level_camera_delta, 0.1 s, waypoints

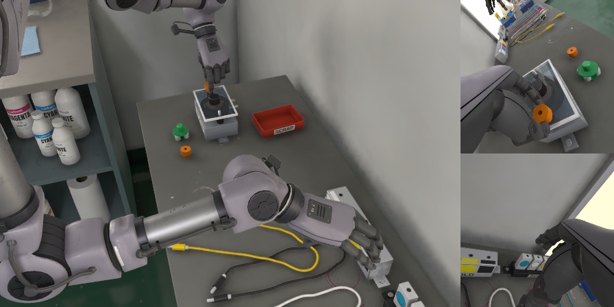R 164 654 501, 29 95 5, 93 -27 -24, 96, tips 15 -12 123, 26 105 124, 5 106 125, -16 106 122, -40 102 103. L -91 739 1159, -1 100 0, -37 0 93, 13, tips 15 -27 124, 22 -66 126, 5 -44 74, -11 -40 66, -27 -38 60. Base. Camera 838, -3 66 75, 100 5 0

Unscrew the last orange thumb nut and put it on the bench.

R500500500500500500500 L498500502501450499487t502483495i498520494m500500495r500499495l500500497 B501500500
